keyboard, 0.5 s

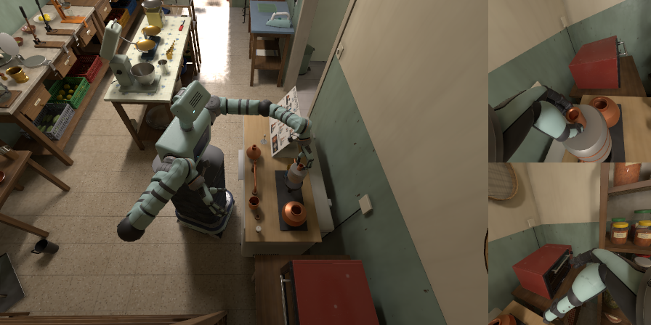R -46 804 344, 79 61 5, 7 -2 -100, 81, tips 13 -10 103, 18 89 104, 3 90 105. L 322 937 598, -26 93 -26, -70 0 71, 19, tips 13 -22 104, 18 -55 106, 3 -53 105. Base. Camera 1245, 3 84 55, 100 -4 0

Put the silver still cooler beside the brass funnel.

L> d1 f39 w2 q2 l2 x15
